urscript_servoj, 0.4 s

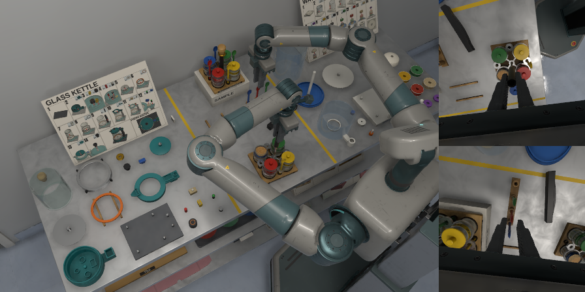R joints 96 26 -94 73 -84 90 -29, 728 -172 931, 0 1 -100, -97 24 0, 23. L joints 101 17 -86 115 -77 92 -10, 469 -4 991, 0 0 -100, -95 31 0, 17. Torso joints 630. Base. Camera 12 711 2291, 38 -35 -86, -68 -73 0
servoj([1.6823, 0.4489, -1.6460, 1.2673, -1.4672, 1.5666, -0.5091]) # right
rq_move(208) # right
servoj([1.7707, 0.2991, -1.4970, 2.0040, -1.3490, 1.6083, -0.1709]) # left
rq_move(222) # left
set_torso([0.630])
set_base([0.000, 0.000, 0.0000])

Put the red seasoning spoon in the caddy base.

servoj([1.6195, 0.4524, -1.6634, 1.2772, -1.5088, 1.5061, -0.5028]) # right
servoj([1.6670, 0.2973, -1.5742, 2.0321, -1.4762, 1.5550, -0.1525]) # left
rq_move(238) # left
